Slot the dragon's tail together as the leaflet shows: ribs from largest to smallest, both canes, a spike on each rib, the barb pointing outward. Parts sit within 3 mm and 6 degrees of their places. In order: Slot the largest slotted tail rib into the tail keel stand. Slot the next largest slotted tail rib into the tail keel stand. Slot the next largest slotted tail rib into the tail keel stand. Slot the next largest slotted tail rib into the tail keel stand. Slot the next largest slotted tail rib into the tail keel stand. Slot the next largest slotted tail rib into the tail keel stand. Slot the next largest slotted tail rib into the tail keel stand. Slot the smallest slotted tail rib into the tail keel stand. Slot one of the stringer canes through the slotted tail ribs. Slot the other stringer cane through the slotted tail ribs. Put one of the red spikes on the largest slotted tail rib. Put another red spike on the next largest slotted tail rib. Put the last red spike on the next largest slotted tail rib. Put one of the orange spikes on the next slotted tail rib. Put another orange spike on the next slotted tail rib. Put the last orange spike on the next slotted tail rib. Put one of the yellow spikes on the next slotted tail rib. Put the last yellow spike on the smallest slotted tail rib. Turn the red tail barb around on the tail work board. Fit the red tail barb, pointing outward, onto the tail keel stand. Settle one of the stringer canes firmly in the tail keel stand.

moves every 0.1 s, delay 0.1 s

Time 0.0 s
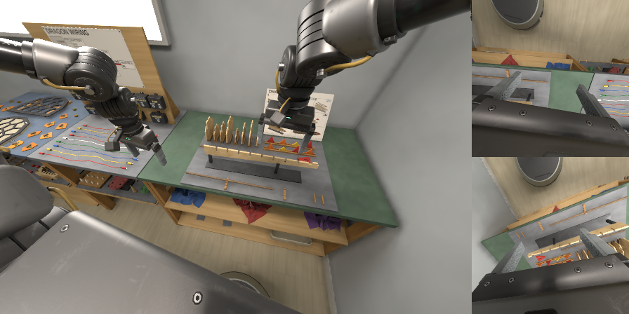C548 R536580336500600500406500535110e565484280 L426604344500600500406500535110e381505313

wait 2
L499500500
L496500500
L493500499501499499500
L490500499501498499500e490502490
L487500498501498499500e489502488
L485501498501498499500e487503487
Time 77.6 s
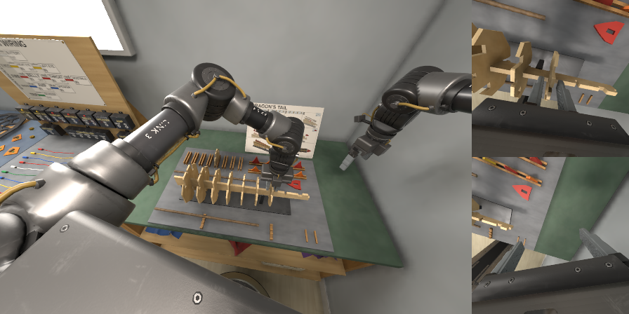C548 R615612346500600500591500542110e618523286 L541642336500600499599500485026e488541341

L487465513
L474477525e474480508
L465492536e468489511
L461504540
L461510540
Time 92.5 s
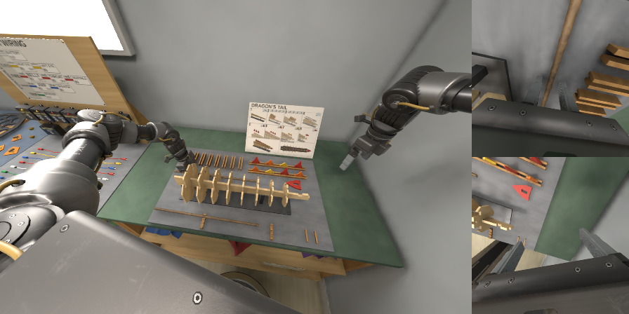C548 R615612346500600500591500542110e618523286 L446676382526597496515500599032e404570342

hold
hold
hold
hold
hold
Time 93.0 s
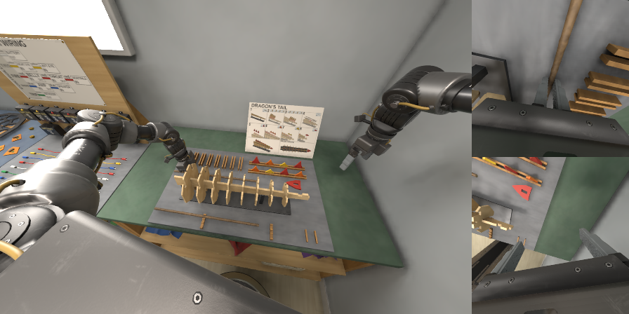C548 R615612346500600500591500542110e618523286 L446676382526597496515500599011e404570342

L500499499
L500494499
L500487500
L500473500
L500461500500500500500
L500451500500501501500
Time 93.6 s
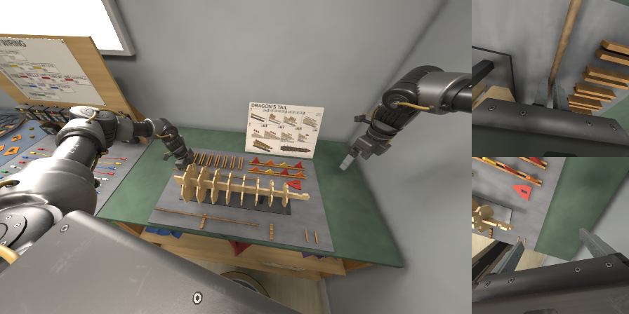C548 R615612346500600500591500542110e618523286 L446669381525597496515500599011e402567341

L501447499
L503445497e489466498
L506446494500501500500
L514448489
L520452483499501501500
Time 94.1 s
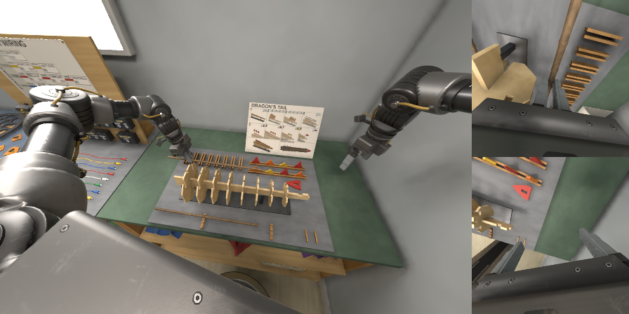C548 R615612346500600500591500542110e618523286 L447644380524597497517499599011e395552339

L528458478499501501500
L533465474499502501500
L538471470
L540475468
L540478468500501500500e518487508
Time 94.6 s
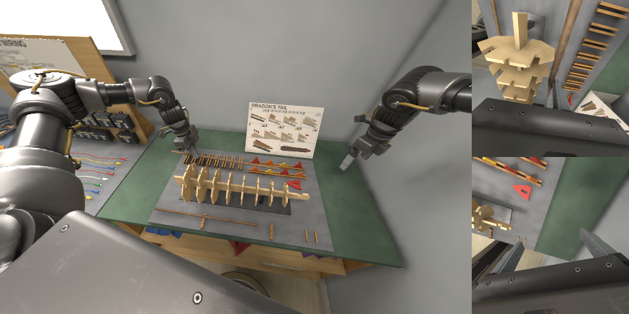C548 R615612346500600500591500542110e618523286 L462625368522597496518500598011e396543339

L537481470e519486508
L527494478
L516508486499501500500
L506516495
L501515499
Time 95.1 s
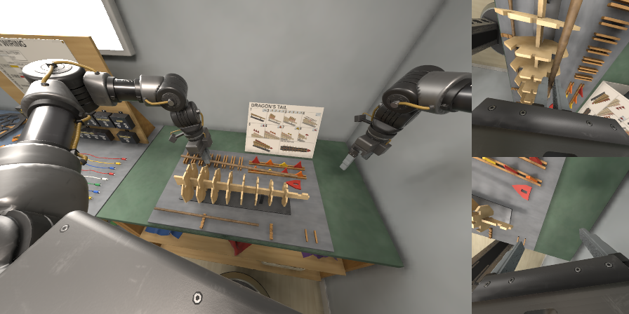C548 R615612346500600500591500542110e618523286 L475622357521598496520500598011e403539343

L499509500
hold
hold
hold
hold
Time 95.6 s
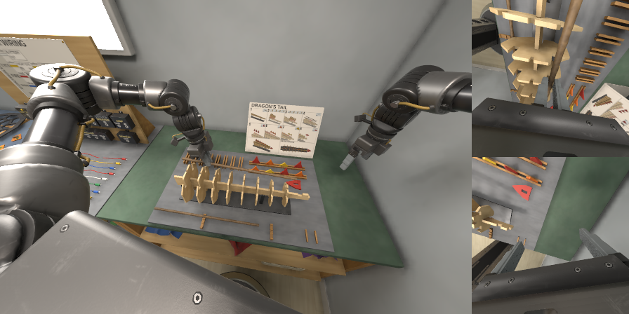C548 R615612346500600500591500542110e618523286 L475625357521598495520500598011e404541344

L500505500
L500509500500500499500
L500511500
L500511500
L500511500
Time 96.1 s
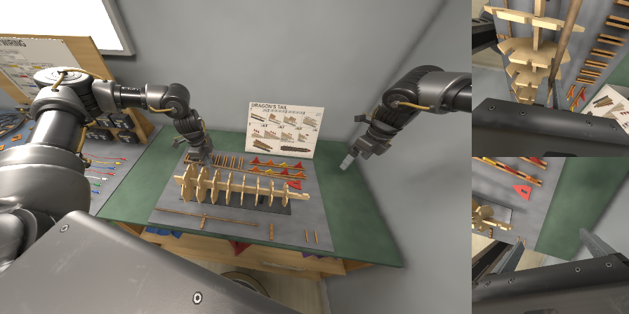C548 R615612346500600500591500542110e618523286 L476629357522597495520500598011e404543344

L500512499
L500512500
L500513500
L500515500
L500516499
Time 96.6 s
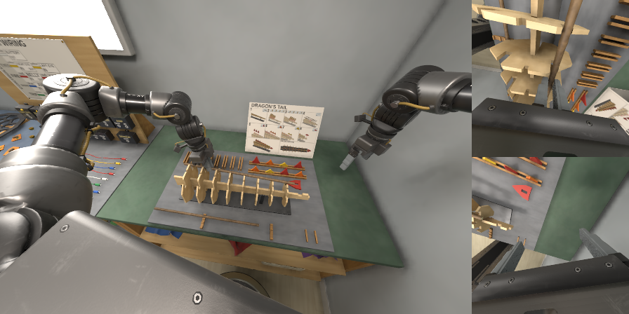C548 R615612346500600500591500542110e618523286 L476635357522597495520500598011e405547344

L500515499
L500512500
L500507500
hold
hold
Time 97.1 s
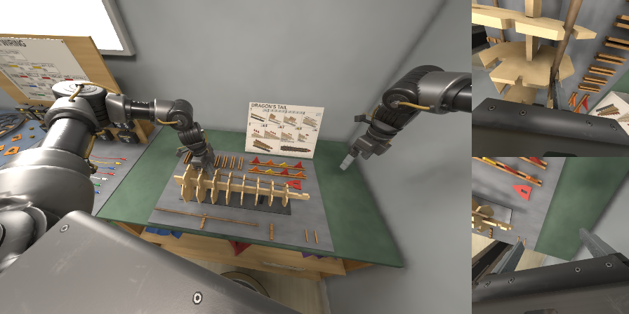C548 R615612346500600500591500542110e618523286 L476641357522597495520500598011e406551345

hold
L500500500500500500511
hold
hold
hold
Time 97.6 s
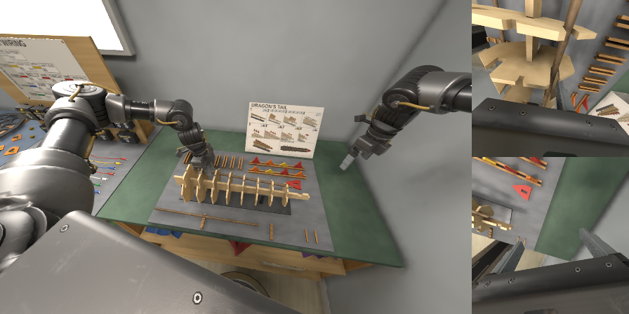C548 R615612346500600500591500542110e618523286 L476641357522597495520500598022e405551345

L500497500
L500492500
L500482500500500502500e503486501
L499471500501500505500e507476502
L499461497502500508500e513469503
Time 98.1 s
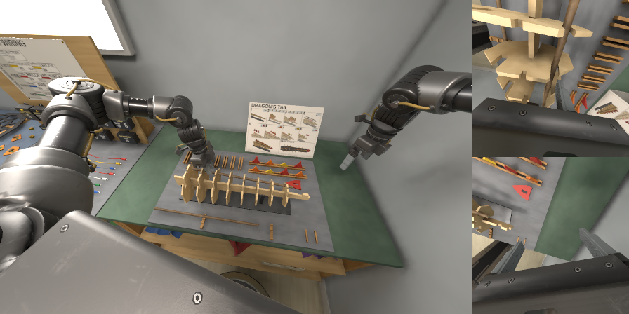C548 R615612346500600500591500542110e618523286 L476636357521598496520500598022e406549345

L500454493502500511500e521460504
L503453488502500512500e525451503
L504460483502500511500e529452501
L504470482501500509500e525459498
L503480487501500506500e520469497
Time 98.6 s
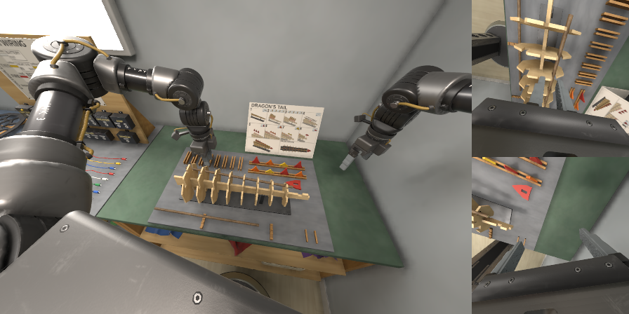C548 R615612346500600500591500542110e618523286 L476616352504600500520500598022e415529346

L502490492e512481497
hold
L500499499
hold
hold
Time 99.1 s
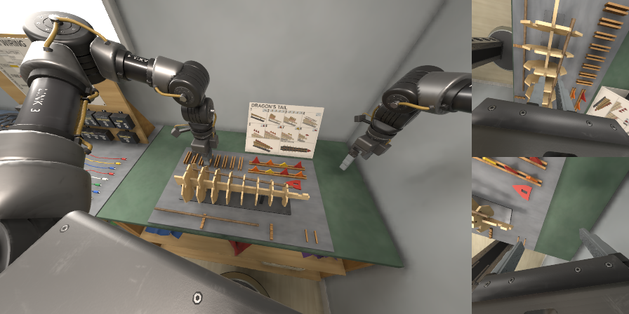C548 R615612346500600500591500542110e618523286 L477612349500600500520500598022e420520345

L500500500500500501500
hold
B500500503
B500500513
B500500527
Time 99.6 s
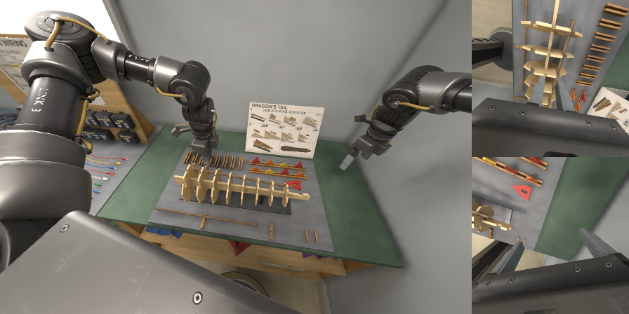C548 R615612346500600500591500542110e618523286 L477612350499600500520500598022e421520345

R497499501 L497500500 B500500542
B500500553
B500500563
R498500501 B500500569
R499500500 L499500499 B500500573
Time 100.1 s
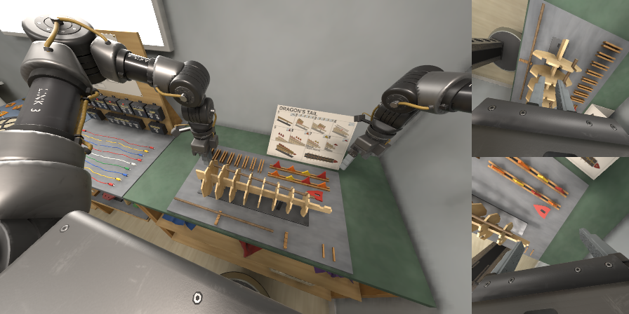C548 R615612346500600500591500542110e620523283 L477612349499600500520500598022e424520347

B500500574
B500500572
L500499499 B500500567
B500500559
B500500549
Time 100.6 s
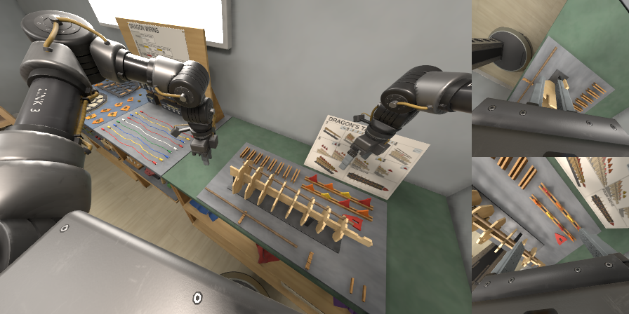C548 R614612346500600500591500542110e620523284 L476612349500600500520500598022e423520346

R502500499 B500500536
L503499499 B500500522
R503500498 B500500509
R503500498 L503500500
L502500500
